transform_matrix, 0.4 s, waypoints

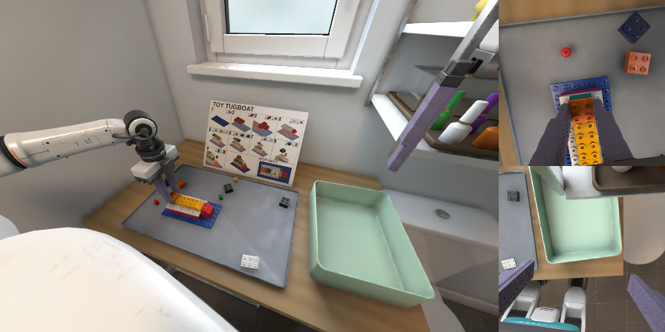R 426 -112 359, 0 0 -100, 0 -100 0, 128. L 323 466 71, 0 0 -100, 97 25 0, 31. Base. Head 31 40. Camera 142 44 514, 65 40 -64, 52 -85 0
right matrix: 1.000 0.000 0.000 0.426 0.000 -1.000 0.001 -0.112 0.000 -0.001 -1.000 0.359; gripper: 0.128
left matrix: -0.255 0.967 0.000 0.323 0.967 0.255 0.002 0.466 0.002 0.000 -1.000 0.071; gripper: 0.031
base: 0.000 0.000 0.000
head: 0.549 0.699

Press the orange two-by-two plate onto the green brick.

right matrix: 1.000 0.000 0.000 0.426 0.000 -1.000 0.000 -0.112 0.000 0.000 -1.000 0.359
left matrix: -0.255 0.967 -0.001 0.323 0.967 0.255 0.000 0.466 0.000 -0.001 -1.000 0.067; gripper: 0.018
